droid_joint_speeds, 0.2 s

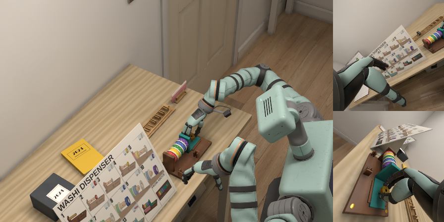R joints 83 69 -38 120 102 -77 40, 556 -107 51, 8 10 -99, 62 78 13, 18, tips 13 24 105, 20 54 105, 5 56 105. L joints 166 102 -77 114 165 -141 104, 404 299 317, 0 0 -100, -100 0 0, 81, tips 13 10 103, 18 -89 104, 3 -90 105. Torso joints 60. Base. Camera 183 1222 1533, 24 -67 -70, -95 -32 -1

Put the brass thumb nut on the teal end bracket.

[-0.04, -0.01, -0.01, 0.01, -0.05, 0.03, -0.01, 0.96, 0.000, 0.000, 0.000, 0.000, 0.000, 0.000, 0.000, 0.000, 0.000, 0.00, 0.00, 0.00, 0.00, 0.00, 0.00, 0.00, 0.00, 0.000, 0.000, 0.000, 0.000, 0.000, 0.000, 0.000, 0.000, 0.000, 0.000, 0.000, 0.000, 0.00]
